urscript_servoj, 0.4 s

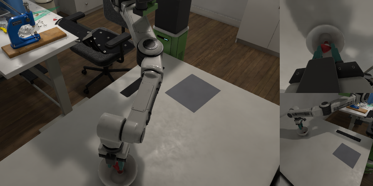R joints -63 80 92 39 -86 -81 -4, 835 411 906, 0 -1 -100, 47 -88 1, 33. Torso joints 450. Camera 1110 760 1690, -55 -47 -70, -65 76 0
servoj([-1.1060, 1.3971, 1.6141, 0.6874, -1.5039, -1.4189, -0.0746])
rq_move(167)
set_torso([0.450])

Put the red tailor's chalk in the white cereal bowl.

servoj([-1.0676, 1.3720, 1.6077, 0.5985, -1.4895, -1.3888, -0.0267])
rq_move(255)
